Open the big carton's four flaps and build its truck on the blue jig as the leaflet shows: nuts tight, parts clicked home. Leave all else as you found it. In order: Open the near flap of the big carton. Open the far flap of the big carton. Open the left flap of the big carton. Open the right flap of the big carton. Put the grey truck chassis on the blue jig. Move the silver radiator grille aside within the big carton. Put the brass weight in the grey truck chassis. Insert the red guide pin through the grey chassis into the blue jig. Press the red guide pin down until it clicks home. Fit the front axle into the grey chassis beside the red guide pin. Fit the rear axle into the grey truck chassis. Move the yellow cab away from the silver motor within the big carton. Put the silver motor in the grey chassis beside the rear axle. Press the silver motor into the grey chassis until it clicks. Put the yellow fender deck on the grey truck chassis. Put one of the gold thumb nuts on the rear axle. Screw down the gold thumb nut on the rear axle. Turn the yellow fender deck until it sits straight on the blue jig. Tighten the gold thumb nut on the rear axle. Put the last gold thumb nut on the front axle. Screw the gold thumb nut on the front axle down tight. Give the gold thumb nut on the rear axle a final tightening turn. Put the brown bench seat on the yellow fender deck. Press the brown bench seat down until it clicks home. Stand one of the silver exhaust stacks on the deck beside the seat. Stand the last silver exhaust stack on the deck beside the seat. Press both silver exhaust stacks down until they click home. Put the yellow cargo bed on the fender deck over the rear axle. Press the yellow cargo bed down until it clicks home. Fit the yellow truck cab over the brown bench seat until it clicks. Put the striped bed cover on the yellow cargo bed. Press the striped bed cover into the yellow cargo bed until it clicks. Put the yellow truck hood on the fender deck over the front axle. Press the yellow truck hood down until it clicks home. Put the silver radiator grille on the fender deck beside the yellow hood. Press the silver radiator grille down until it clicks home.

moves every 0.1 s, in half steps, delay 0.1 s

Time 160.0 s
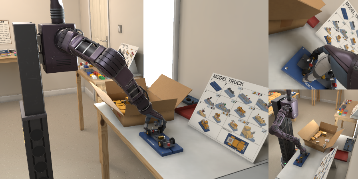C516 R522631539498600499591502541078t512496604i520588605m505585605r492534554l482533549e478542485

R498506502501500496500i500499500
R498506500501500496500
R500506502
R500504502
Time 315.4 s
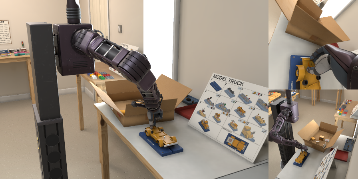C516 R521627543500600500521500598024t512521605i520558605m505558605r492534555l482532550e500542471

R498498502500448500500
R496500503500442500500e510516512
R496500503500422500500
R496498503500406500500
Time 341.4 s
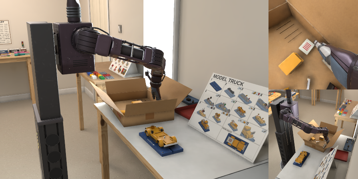C516 R521628626437577490567560544025t546587563i522620581m504629585r485622582l467603571e522552559

hold
hold
R489498498
R481498497
R477500496
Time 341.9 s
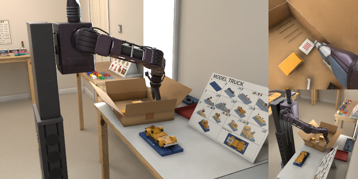C516 R520628626437577490567560543025t546587563i522620581m504629585r485622582l467603571e522552559

R477500498
R477500498
R477500498
R477500496r501500501
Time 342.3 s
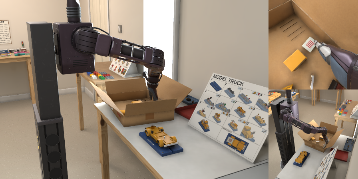C516 R516628625437577490567560544025t546587563i522620581m504629585r485622581l467603571e523551558

R479498496
R481498497r501499501
R486500498r501500500
R490498500r501499500
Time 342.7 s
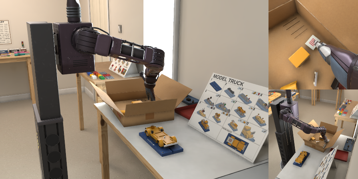C516 R512628625437577490567560544025t546587563i522620581m504629585r485622582l467603571e523551557

R498494500
R504482501r500499500
R507466503
R502446502r499501500e513462494
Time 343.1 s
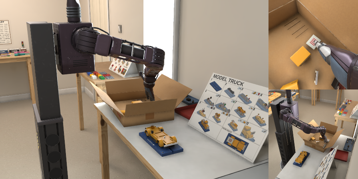C516 R511627625437577490567560543025t546587563i522620581m504629585r486621582l467603571e524550556

R500432500r499500500e515452491
R500428498e514454487
R498436498e510460490
R496460499r500501500
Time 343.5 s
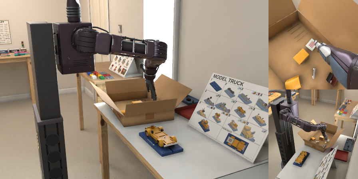C516 R512614625437577490567560543025t546587563i522620581m504629585r485621582l467603571e527542555

R498484500
hold
R498498500
R498498500r500501498
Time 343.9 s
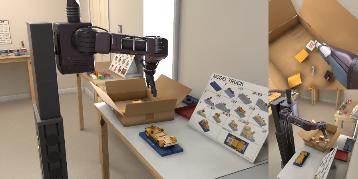C516 R512609624437577490567560544025t546587563i522620581m504629585r485622582l467603571e527538554

hold
hold
Rr500501499
hold
Rt503499501i500499502m500499501
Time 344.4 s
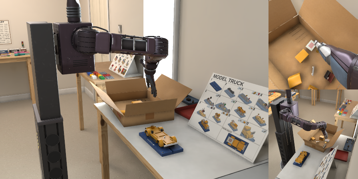C516 R512609624437577490567560544025t546587563i522620581m504629585r485621583l467603571e527538554

Rt516484510i500492509m500494506r500494506l500499502
Rt518460525i499484515m501484513r502458520l501486511
Rt501436537i498477518m501471517r505423505l509450513
Rt465422534i498478514m502470514r506422472l514432489
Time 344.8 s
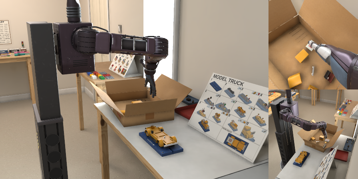C516 R512609624437577490567560544036t563566577i522610592m504619594r486600598l467596578e527538554

Rt451436520i499483510m501477508r505450457l513446469
Rt462460505m501487503l509476465
Rt482481497r501498488l505497482
Rt491493498m500498500r500500495
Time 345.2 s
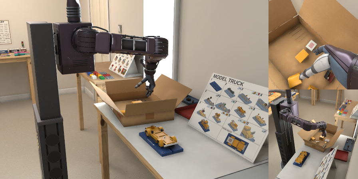C516 R512609624437577490567560544081t519494605i520590604m506591606r492533560l482533553e527538554

Rr500501497l501500498
R500494502501498496500t496514501i500485501m500488500
R507486505504494487500t499513501r500500499
R514482508506490477500t500514501i500486501m500489500
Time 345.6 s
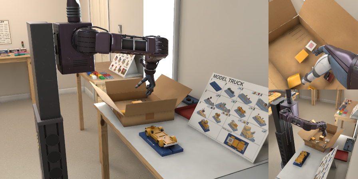C516 R513608625439578490568558545074t513496605i520582605m506584606r492534556l482533550e527538554

R516488509507486470500t500510500i500489500m500489500
R518494511509484468500t500512500i500488500m500488500
R518498511509484468500t500512500i500489500m500488500
R518498509509484468500t500510500i500495500m500489500
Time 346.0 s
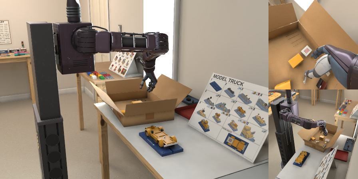C516 R518606627457590490573541555045t513511605i520566605m506570606r492534556l482533550e528534555

R520498509511484468500t500503500i500496500m500494500
R520500509511484468500t500503500m500495500
R520500509513484469500t500506498i499495499m500496498r500500499e500494502
R518504509513484469500t500501500i500499500m500499500
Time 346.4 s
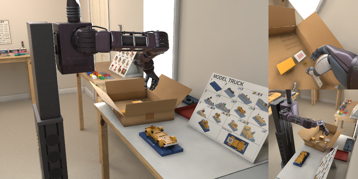C516 R523607628480598493573520565031t513517605i520561605m505561606r492534556l482533550e528532555

R518512509513484469500
R513532506510488476500
R507556503506492487500t500499500
R500570502e490568500
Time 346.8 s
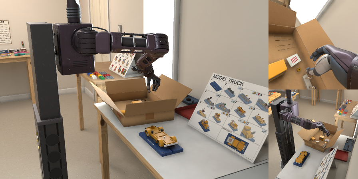C516 R527611630499600500568501573030t513518605i520560605m506561606r492534555l482533550e528535554

R498576502e486574498
R498572500e484562503
R498566500e483550509
R498548500
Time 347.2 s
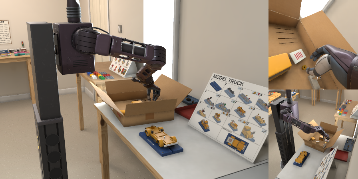C516 R527627630500600500567500574030t513518605i520560605m506561606r492534555l482533550e525548555

R498526498
hold
R498500500
hold
hold
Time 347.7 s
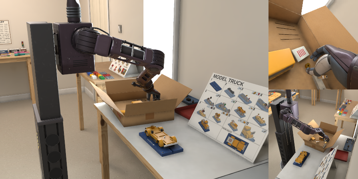C516 R527632630500600500568500574030t513518605i520560605m506561606r492534555l482533550e523553555

R500514498500500498500
R499526496
R500528498
R498522500
